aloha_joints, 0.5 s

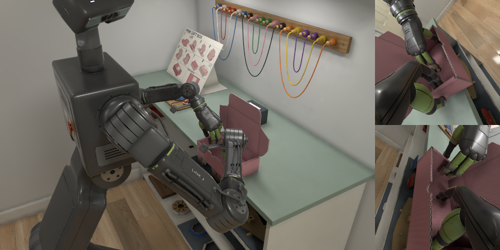R joints 36 30 -55 102 47 -58 -16, 457 -38 835, 17 -3 -99, 39 92 4, 96, tips 16 -15 121, 24 101 125, 6 106 125, -10 40 66, -21 39 59. L joints 34 34 -43 103 63 -68 -44, 460 97 869, 22 2 -98, -12 99 0, 21, tips 14 -27 124, 23 -62 124, 7 -63 125, -10 -42 56, -22 -41 52. Torso joints 461. Base. Camera -152 -862 1614, 40 76 -51, 88 -48 -2
[0.591, 0.595, -0.743, 1.798, 1.105, -1.195, -0.775, 0.21, 0.014, -0.027, 0.124, 0.023, -0.062, 0.124, 0.007, -0.063, 0.125, -0.010, -0.042, 0.056, -0.022, -0.041, 0.052, 0.628, 0.520, -0.968, 1.780, 0.816, -1.019, -0.283, 1.00, 0.016, -0.015, 0.121, 0.024, 0.101, 0.125, 0.006, 0.106, 0.125, -0.010, 0.040, 0.066, -0.021, 0.039, 0.059, 0.461, 0.000, 0.000, 0.000]

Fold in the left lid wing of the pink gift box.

[0.544, 0.682, -0.519, 1.902, 1.296, -1.167, -0.673, 0.49, 0.015, -0.017, 0.124, 0.023, -0.077, 0.125, 0.007, -0.077, 0.125, -0.010, -0.041, 0.063, -0.022, -0.040, 0.058, 0.608, 0.520, -0.979, 1.754, 0.814, -0.992, -0.303, 0.92, 0.019, -0.008, 0.123, 0.025, 0.091, 0.127, 0.006, 0.106, 0.126, -0.010, 0.041, 0.065, -0.021, 0.039, 0.059, 0.461, 0.000, 0.000, 0.000]
